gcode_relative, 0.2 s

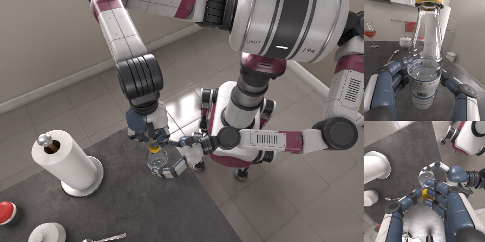R 530 -325 229, 1 0 -100, -48 88 -1, 8, tips 0 -14 146, 23 10 146, 0 12 147, -23 2 141. L 542 -313 94, 44 -88 -17, -89 -45 2, 50, tips 0 35 144, 23 -33 146, 0 -33 146, -23 -33 147. Camera 799 -197 790, -51 -8 -86, -20 98 2

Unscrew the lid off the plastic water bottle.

T1 G91 G1 X-0.4 Y-0.5 Z5.6 A0.0 B-0.7 C0.3 S6.2
T1 M100 (thumb) 0.0 6.0 -2.4
T1 M100 (ring) 0.0 4.0 0.1
T2 G91 G1 X2.8 Y2.6 Z1.2 A-0.5 B0.8 C0.4 S35.4
